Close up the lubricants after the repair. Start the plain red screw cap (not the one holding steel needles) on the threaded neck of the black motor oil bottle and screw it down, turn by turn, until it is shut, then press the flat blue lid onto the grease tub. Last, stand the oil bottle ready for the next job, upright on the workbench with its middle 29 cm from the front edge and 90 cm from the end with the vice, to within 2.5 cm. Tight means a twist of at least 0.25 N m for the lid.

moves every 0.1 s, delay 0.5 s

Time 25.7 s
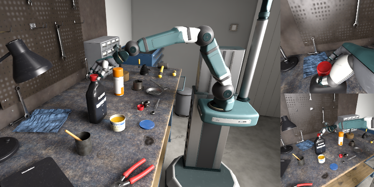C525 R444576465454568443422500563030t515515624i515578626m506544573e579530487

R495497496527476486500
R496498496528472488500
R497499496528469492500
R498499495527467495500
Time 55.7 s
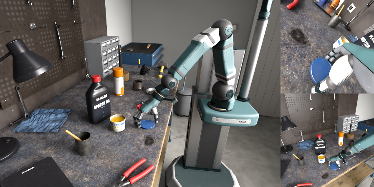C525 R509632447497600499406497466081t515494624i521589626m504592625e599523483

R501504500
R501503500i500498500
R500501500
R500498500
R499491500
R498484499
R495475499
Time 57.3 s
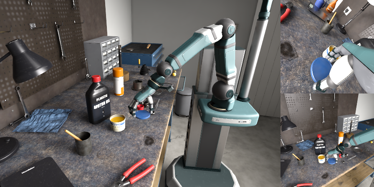C525 R501615445498600500406498467074t515500624i521589625m504589625e602522484

R484499497
R493500499
R498500500
hold
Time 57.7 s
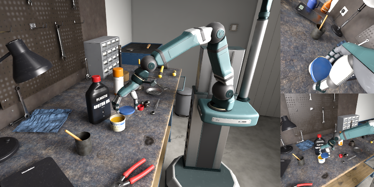C525 R481608442499600500405499469074t515500624i521589625m504589625e588527480

R500500500
hold
hold
R500503500
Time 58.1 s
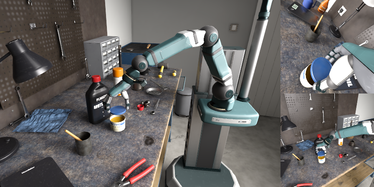C525 R473607441498600500405498470074t515500624i521589625m504589625e581530478

R500508500
R499515500
R499519500
R499517500
R499513500
R500510500
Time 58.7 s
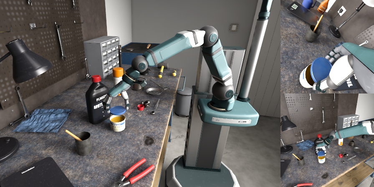C525 R473608441498600500405498470074t515500624i521589625m504589625e581530478

R500509500
R500508500t499505501
R500506500
R500504500
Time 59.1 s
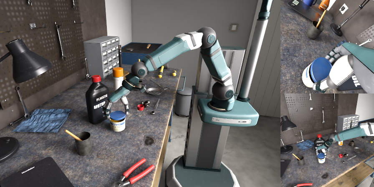C525 R472615441498600500405498470074t515500624i521589625m504589625e579531478

hold
R500503500
R500503500500500499500
hold
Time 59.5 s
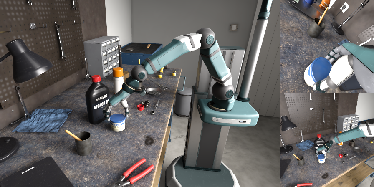C525 R472619441498600500405498470074t515500624i521589625m504589625e577532477

hold
R501503500t501515501i499490500m501496500
R501504500t502530499i499481499m501491499
R500506500t503544494i499472497m501486498
R500508500m500485498
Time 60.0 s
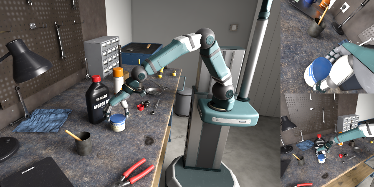C525 R472619441498600500405498470074t515500624i521589625m504589625e577532477

R500510500t503543493i499471496
R500512500
R500513500
R500513500t503544493i499473496
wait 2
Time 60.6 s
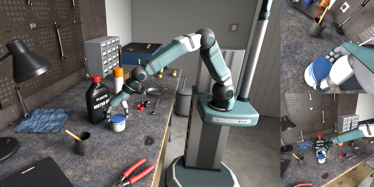C525 R472620441498600499405497470071t515502625i521588625m504588625e577532477

Rt501523500i499486500m500493500
Rt501500500i500500501m500500501
Rt500498500i500502500m500502500
Rt500496500i500504500m500504500
Rt500491500i500511500m500511500
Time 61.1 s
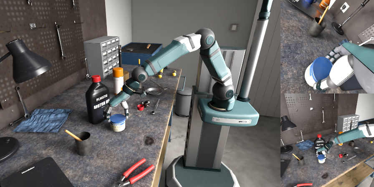C525 R472620441497600499405497470071t515501624i521587625m504587624e577533477

Rt500491499i500511500m500511500
Rt500497500
hold
R500499500
R500498500
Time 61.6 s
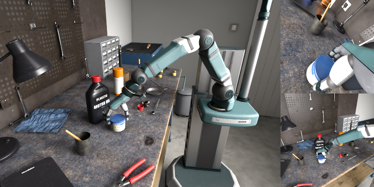C525 R472624441498600500405498470076t515498624i521589625m504589625e576533477

R500497501
R500496501t501501500
R500494501
R500491500
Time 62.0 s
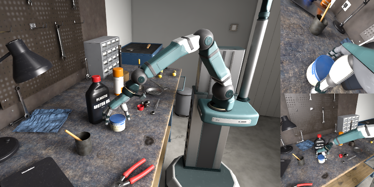C525 R472623441498600500405498470093t515492624i521600625m504600625e576533477

R500487500
R500482500
R500474501
R500466501
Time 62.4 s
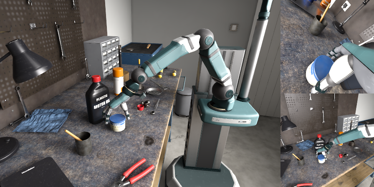C525 R472622441498600500405498470093t515493624i521600625m504600625e576533477

R500458501500500500500
R499452500
R497448502501498501500
R494448505503496502500
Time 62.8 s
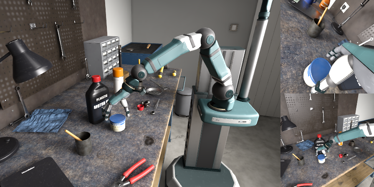C525 R472617441498600500405498470092t515493624i521600625m504600625e578532478

R488451509506493505500
R481457514510488507500
R475463518514485509500
R471468522517482511500
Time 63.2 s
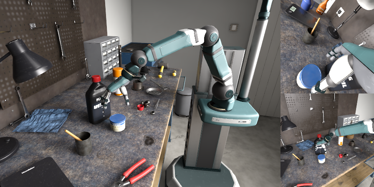C525 R472599441498600500405498470092t515493624i521600625m504600625e582529479

R469472524519481512500
R470475524519483511500
R474480521517486510500
R480486517513489508500
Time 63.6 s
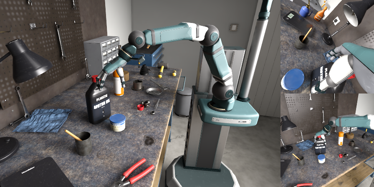C525 R467578445491599509409495460092t515493624i521600625m504600625e582529480

R486491512509493505500
R492496507505496503500
R496499503
hold
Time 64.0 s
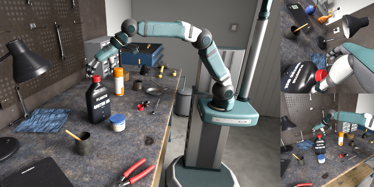C525 R454565456471591529423496436092t515493624i521600625m504600625e574534480

R500500501
hold
hold
R500502500t500513500i500487500m501487500
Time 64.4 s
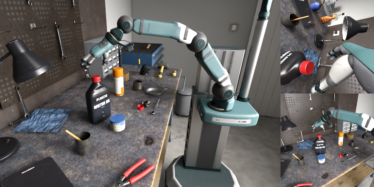C525 R447561461460583538432500427092t515493624i521600625m504600625e570536481

R501505500
R502511499t500511500i500489500m500487501
R503517499t500511500i500490500m500490501
R503521499t500510500i500493500m500496500
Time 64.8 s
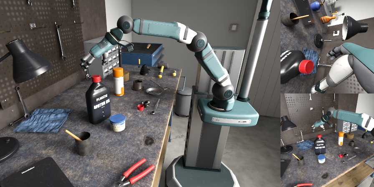C525 R446561462459583538432500427092t515493624i521600625m504600625e570536481

R503521499t500504500i500497500m500496500
R502518499t500504500i500496500m500497500
R501515500t501518497i499487498m500491498
R500512500t500506499i500495499m500497499
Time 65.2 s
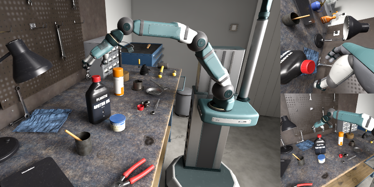C525 R447563461459583538432500427067t516506624i521588625m504587625e571536481

R500510500t499496500i500503500m500501500
R500508500t499491501i501507501m500504501
R500505500i500504501
Rt500497500
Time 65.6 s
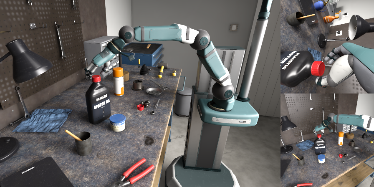C525 R448572461459583538432500427053t516513625i521581625m504581626e573534481

hold
Rt501500500
hold
R500500500t500506500i500495500m500495500
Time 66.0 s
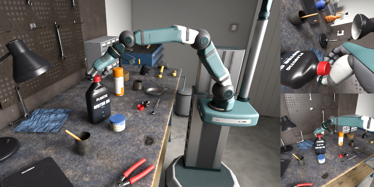C525 R448576461459583538432500427048t515516624i521579625m504579625e573534481

Rt500505500
Rt500505500i500495500m500495500
Rt500504500i500494500m500495500
Rt500504500i500494500m500499500
Rt500504500i500499500m500501500
Rt500501500i500498500m500499500
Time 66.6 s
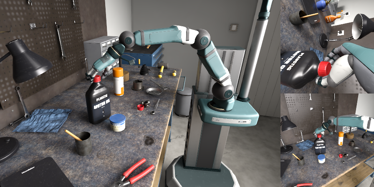C525 R448576461459583538432500427050t515514624i521579626m504579625e574534481

Rt500509498i500491498m500495499
Rt501519495i500484496m500491498
Rt502525493i499480495m500490497
hold
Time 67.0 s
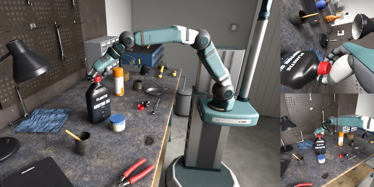C525 R448577461459583538432500427039t515520624i521573626m504574625e574534481

Rt502525493i499481495m500490497
R500497501
R501494501
R502489502
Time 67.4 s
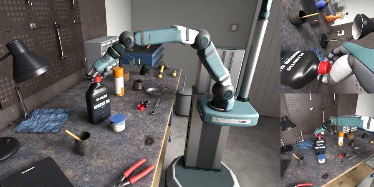C525 R448577461459583538432500427036t515522624i521572626m504573625e574534481

R504482505
R507478508500501501500
R512477513500502500500
R517481519500503500500
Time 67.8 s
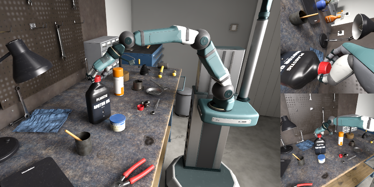C525 R448577461459583538432500427035t515522624i522571626m504573625e573534481

R521487526500504500500
R523493530500504500500
R524495532500505500500
R525496533500505500500
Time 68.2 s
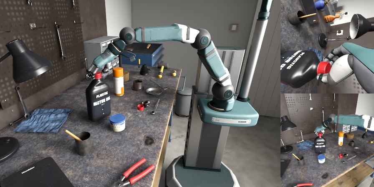C525 R449572463459583538431500427035t517522624i522571626m504572625e575533482

R525497532500505500500t499526493
R523499531500505500500
R521501529500505500500
R519503525500505500500
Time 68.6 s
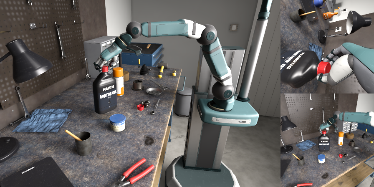C525 R457567473462583540428500431035t517522624i522571626m504572625e584528486

R515507519500504500500
R510510514
R506510509
R504509505500501500500
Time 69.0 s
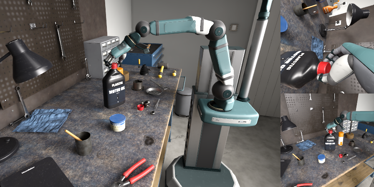C525 R467567486465583543423500437035t517522624i522571626m504572625e595524489

R503507502
R501506501
R501504500
R501502500
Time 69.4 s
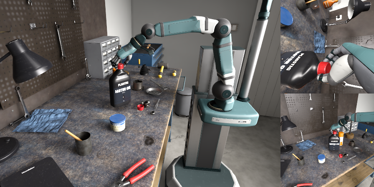C525 R473571494467583545419500441035t516522624i522571626m504572625e601522490

R501500500t499526492m501491497
R501500500
hold
hold
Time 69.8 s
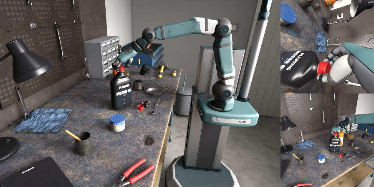C525 R474575496467583545419500442035t516522625i522571626m504572625e601522490

hold
R500502501t500519495i499486497m501493498
Rt500507499i500495499m500498499
Rt500499500i500501500m500501500
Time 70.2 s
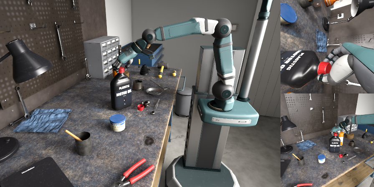C525 R474576496467583545419500442035t515522624i522571626m504572625e601522490

Rt500497500i500503500m500503500
Rt500495500i500504500m500504500
Rt500483500i500516500m500516500
Rt500484500i499519499m500520499
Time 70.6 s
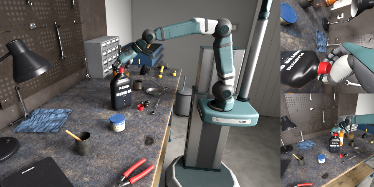C525 R474576495467583545419499442035t515522624i522571626m504572625e601522490

R500500501m500514499
Rt500496500i499503500m500502500
Ri500498500
Ri500497500m500496500
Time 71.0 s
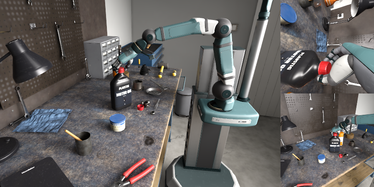C525 R474577495467583545419499442042t515519624i522576626m504577625e601522490

R500499500i500498500
Rm500499500
R500498500
R500496500
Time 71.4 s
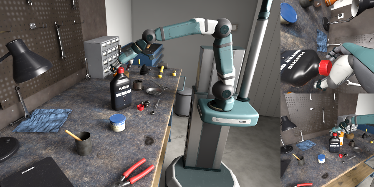C525 R474577496467583545419500442075t515504624i521593625m504594625e601522490

R500490500
R501483499
R504473496500499500500
R506465492500498500500
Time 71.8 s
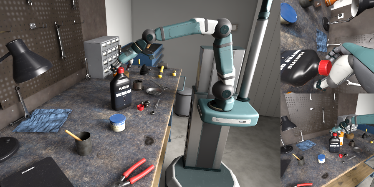C525 R474577496467583545419500442071t515503625i521590625m504590625e601522490

R508463489500498500500
R509466489500498500500
R507476492500498500500
R504486495
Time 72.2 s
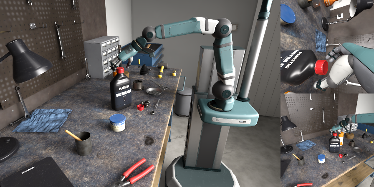C525 R475573496467583545419500442071t515503625i521590625m504590625e602522490

hold
R500499499
hold
hold
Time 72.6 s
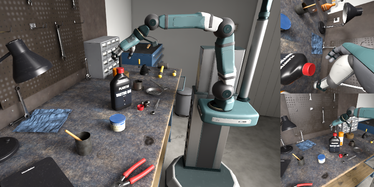C525 R478558492466583544421500439071t515503625i521590625m504590625e605521490

hold
hold
hold
hold
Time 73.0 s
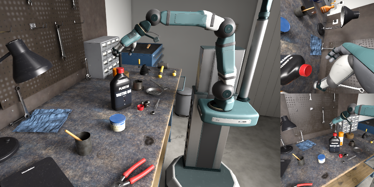C525 R479554490466583544421500439071t515503625i521590625m504590625e605521490

hold
hold
hold
hold
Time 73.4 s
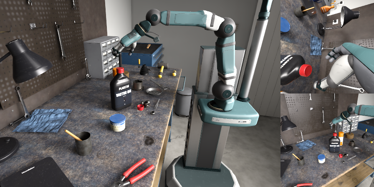C525 R479554490466583544421500439071t515503625i521590625m504590625e605521490

hold
hold
hold
hold
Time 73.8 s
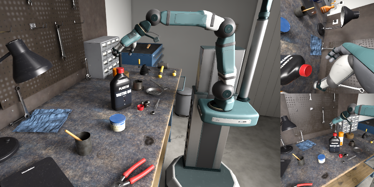C525 R479554490466583544421500439071t515503625i521590625m504590625e605521490

done
